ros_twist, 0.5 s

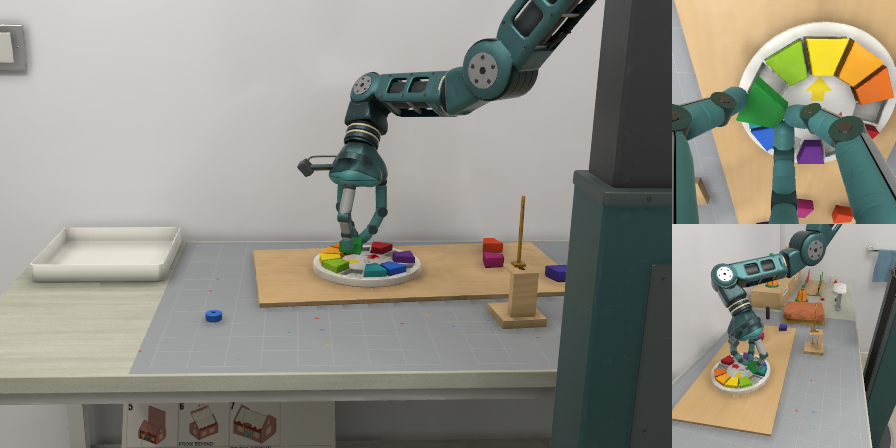R 357 344 88, 0 0 -100, 91 -41 0, 24, tips 0 -42 153, 8 5 153, -8 5 153. Base. Camera -1004 432 497, 96 -4 -28, -3 -100 1

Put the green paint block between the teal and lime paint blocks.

twist: {linear: {x: -0.001, y: 0.000, z: -0.039}, angular: {x: 0.00, y: 0.00, z: 0.00}}
gripper: {position: 0.009}
thumb: {thumb_x: 0.000, thumb_y: 0.000, thumb_z: 0.000}
index: {index_x: 0.000, index_y: 0.000, index_z: 0.000}
middle: {middle_x: 0.000, middle_y: 0.000, middle_z: 0.000}
cmd_vel: {linear: {x: 0.000, y: 0.000}, angular: {z: 0.000}}
